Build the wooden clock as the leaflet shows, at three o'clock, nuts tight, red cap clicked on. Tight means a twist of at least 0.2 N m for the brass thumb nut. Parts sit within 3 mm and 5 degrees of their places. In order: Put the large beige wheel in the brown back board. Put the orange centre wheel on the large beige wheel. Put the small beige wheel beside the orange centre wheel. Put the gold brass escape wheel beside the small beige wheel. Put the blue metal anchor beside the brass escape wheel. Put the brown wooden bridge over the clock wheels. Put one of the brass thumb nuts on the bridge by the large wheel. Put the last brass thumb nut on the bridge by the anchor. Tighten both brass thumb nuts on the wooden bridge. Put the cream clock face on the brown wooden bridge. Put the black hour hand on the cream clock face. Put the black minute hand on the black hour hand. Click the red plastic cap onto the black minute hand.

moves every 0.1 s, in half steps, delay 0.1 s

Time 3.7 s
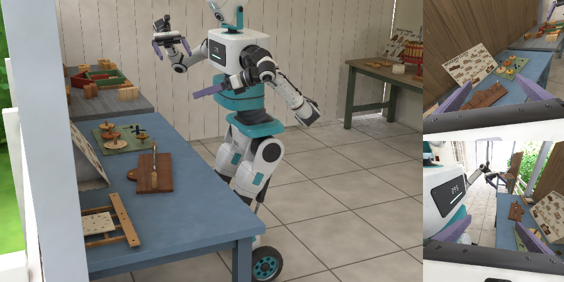C521 R455611818534541415406505465128e453642918 L487623695411538527535516592128e591648711

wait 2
L497500497499500502500
L492502492497498503500
L485504489494498504500
L480506485491498505500
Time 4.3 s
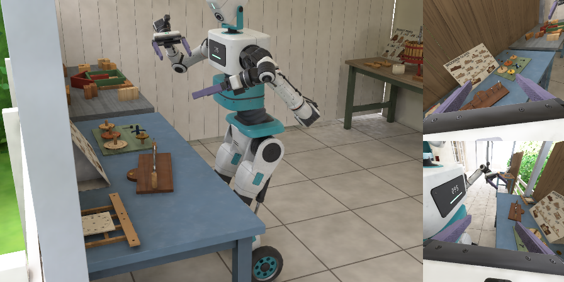C521 R455611817534541415406505465128e453642918 L485623694410537525534519592128e591649711

L476506479489496506500e486508496
L471508477484496506500e484512497
L466508472481496509500e482512497
L461510468478496510500e482512497
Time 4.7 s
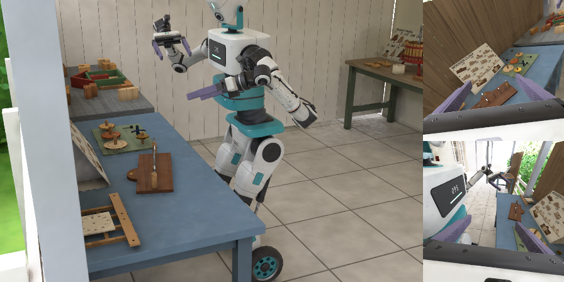C521 R455611818534541415406505465128e453642918 L479625689408534519530531590128e587651710

L456512466476494509500e480514496
L451512466474494510500e476516494
L448510464468494513500e474516495
L443510465464494513500e471516496
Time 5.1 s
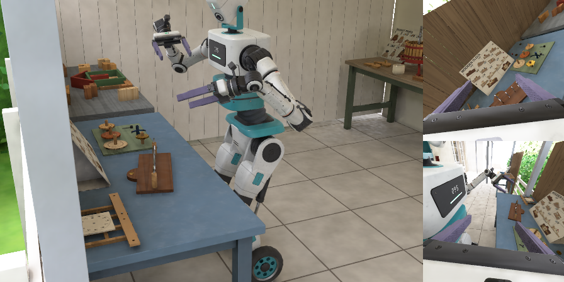C521 R455611817534541415406505465128e453642918 L468628681405529509524552582128e582654708

L440508468460494511500e467516495
L437506469456494512500e466516494
L433502473450494511500e464514493
L429498478445494511500e460514492
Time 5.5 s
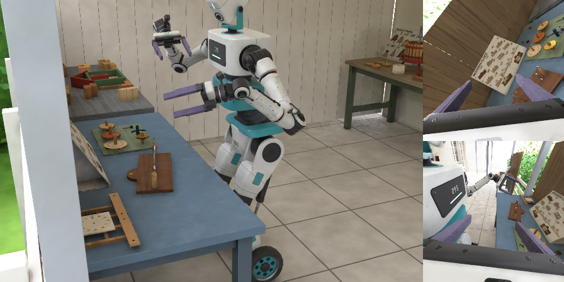C521 R455611817534541415406505465128e453642918 L454629675402522497515578561128e574657707

L426492485441496511500e457512493
L424486495436498512500e456512492
L423478508429498513500e453510493
L421470521425498513500
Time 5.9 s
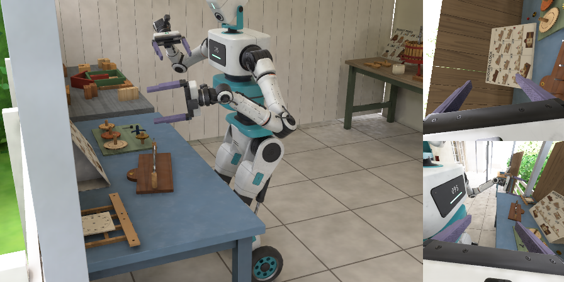C521 R455611817534541415406505465128e453642918 L437626674401509487507598518128e564659704

L422462534422498514500
L423456552417500516500
L425448572411502519500
L432442593408504521500
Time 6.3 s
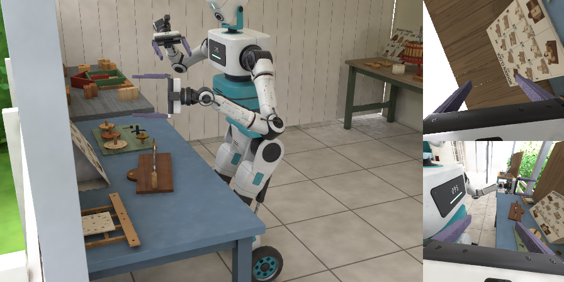C521 R455611817534541415406505465128e453642918 L420617684401489488495590456128e552660703

L441436603406502525500e449490487
L457430595413498530500e450488489
L474428580426496531500e456490492
L484432578433496530500e459488493
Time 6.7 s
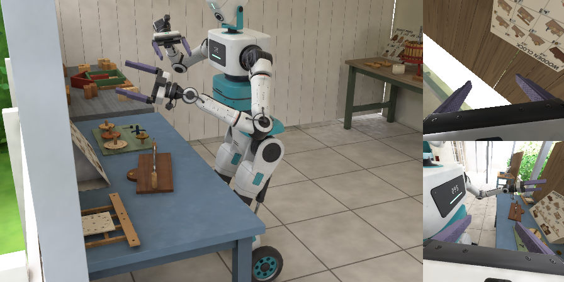C521 R455611818534541415406505465128e453642918 L410602704406465502482543411128e541658701

L489440587433498530500
L492450599431502529500
L494464611429504528500e461484494
L495480618429504528500
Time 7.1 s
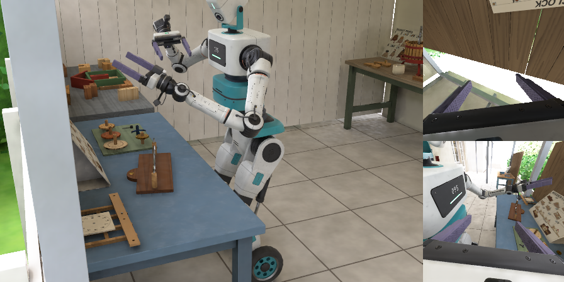C521 R455611818534541415406505465128e453642918 L408592722415452521479495402128e535655700

L496498625428506526500
L499514624427508523500e463478495
L500534622425510522500e462478497
L498552617424510520500e463476495
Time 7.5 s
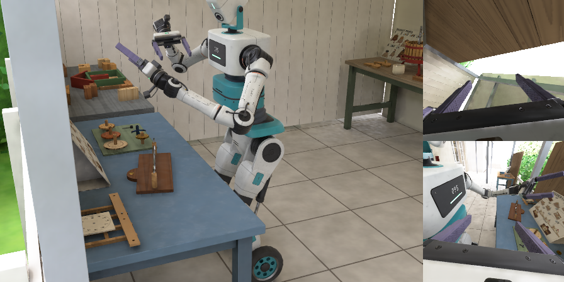C521 R455611817534541415406505465128e453642918 L408592749426456551480441421128e526652699

L498566610423512517500e461470494
L499580604423512513500e461466494
L502592592424514511500e464462493
L501602574423514508500e464460493
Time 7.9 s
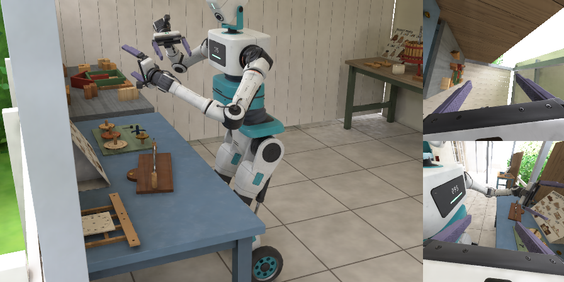C521 R455611817534541415406505465128e453642918 L407608773436485575485406469128e517646699

L499610552423512506500e463458495
L497614532425510503500e465456496
L494612508426508501500e467454497
L491604485428506502500
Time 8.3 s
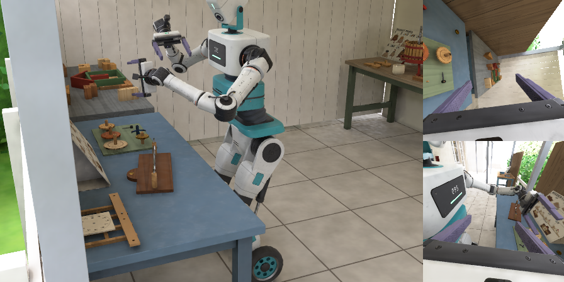C521 R455611818534541415406505465128e453642918 L407635783443533575489406533128e508635698

L486592466431502503500
L483578449434498502500
L479564437437496504500
L477550427441494505500
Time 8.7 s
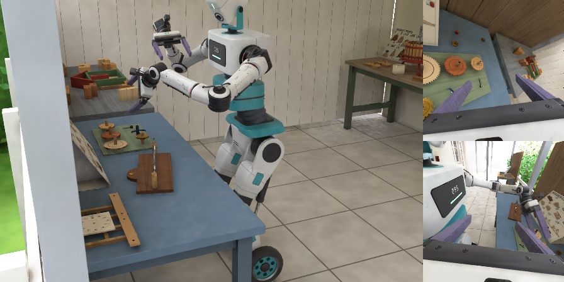C521 R455611818534541415406505465128e453642918 L403653773442564550491433574128e503627698

L477536423446492505500
L477522423450492505500e487464501
L479512423455490504500e489464500
L481504427458490506500e488466502
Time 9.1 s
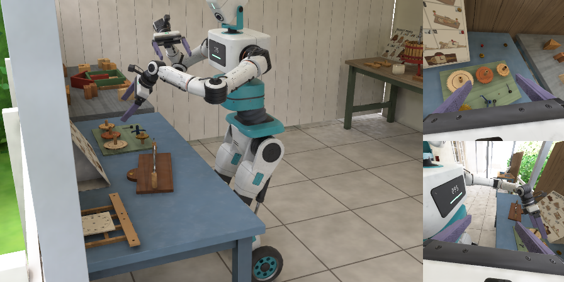C521 R455611818534541415406505465128e453642918 L398658756437575520488465593128e500619698

L483496434463490506500
L485490439467492505500
L488488447472492505500
L488486456478494506500
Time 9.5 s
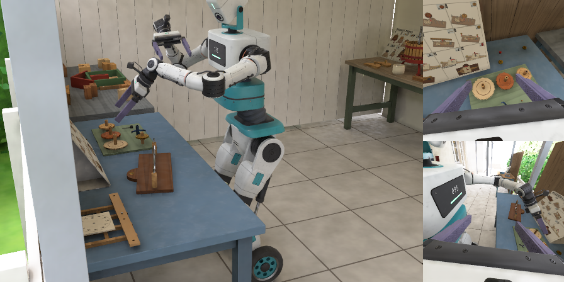C521 R455611818534541415406505465128e453642918 L395657742433574496483489598128e498614698

L491486466482494505500
L495490472486496503500e498482499
L496494483490498502500e497488501
L498496490495498502500e500498500
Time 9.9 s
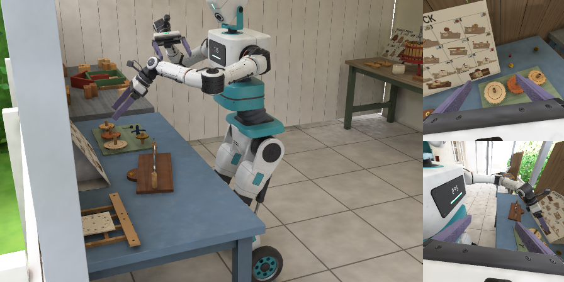C521 R455611818534541415406505465128e453642918 L393654736431571486480500598128e498612698

Le500500500
hold
hold
L499522502500500500460
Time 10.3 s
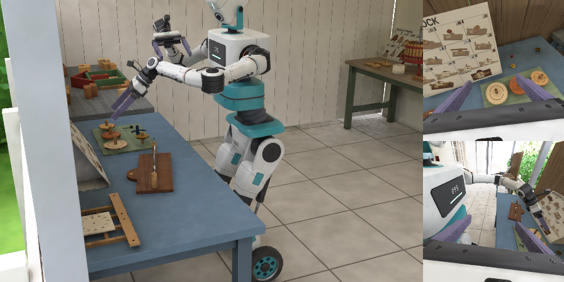C521 R455611818534541415406505465128e453642918 L393654736431571486480500598128e498612698

L500548500500500500460
L500564500500500500460
L500564500
L502554501500500500460
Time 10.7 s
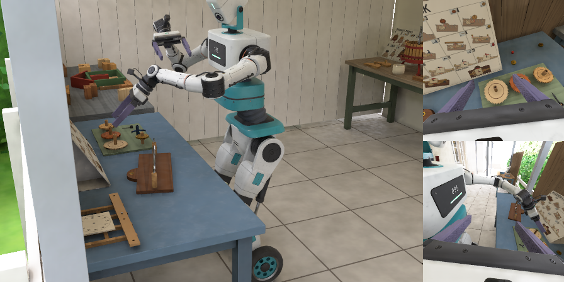C521 R455611817534541415406505465128e453642918 L393665736431571485480500598101e498616699

L500540500500500500460
L500520500500500500460
L500506500500500500467
hold
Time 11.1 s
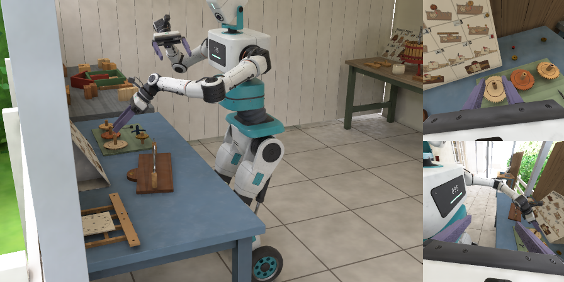C521 R455611818534541415406505465128e453642918 L393672736431571485480500598034e498621699

L500500500
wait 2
L498516499
L494532499
L492542499
